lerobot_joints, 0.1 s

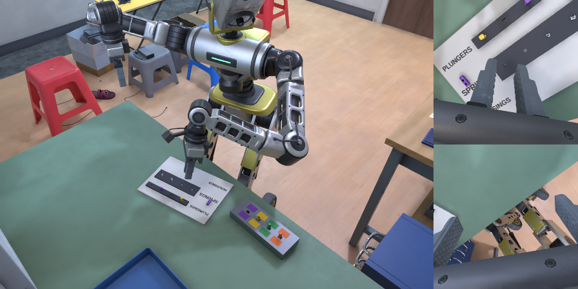R joints 124 66 -89 118 -62 111 -80, 325 -271 257, 0 0 -100, -68 -74 0, 110. L joints 65 26 -58 107 -121 104 14, 467 79 86, 28 -8 -96, -76 -62 -17, 22. Torso joints 303. Base. Camera 1056 518 879, -64 -36 -68, -49 87 -1
{"right_j1.pos": 124.0, "right_j2.pos": 65.6, "right_j3.pos": -89.4, "right_j4.pos": 117.7, "right_j5.pos": -61.8, "right_j6.pos": 110.7, "right_j7.pos": -80.1, "right_grip.pos": 100, "left_j1.pos": 64.9, "left_j2.pos": 26.2, "left_j3.pos": -57.8, "left_j4.pos": 106.9, "left_j5.pos": -121.2, "left_j6.pos": 104.4, "left_j7.pos": 13.8, "left_grip.pos": 20, "t1.pos": 303.0, "forward.pos": 0.0, "left.pos": 0.0, "turn_left.pos": 0.0}

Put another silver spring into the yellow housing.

{"right_j1.pos": 124.0, "right_j2.pos": 65.6, "right_j3.pos": -89.4, "right_j4.pos": 117.6, "right_j5.pos": -61.7, "right_j6.pos": 110.7, "right_j7.pos": -80.1, "right_grip.pos": 100, "left_j1.pos": 71.8, "left_j2.pos": 19.9, "left_j3.pos": -65.8, "left_j4.pos": 95.9, "left_j5.pos": -112.7, "left_j6.pos": 103.3, "left_j7.pos": 11.1, "left_grip.pos": 20, "t1.pos": 302.9, "forward.pos": 0.0, "left.pos": 0.0, "turn_left.pos": 0.0}
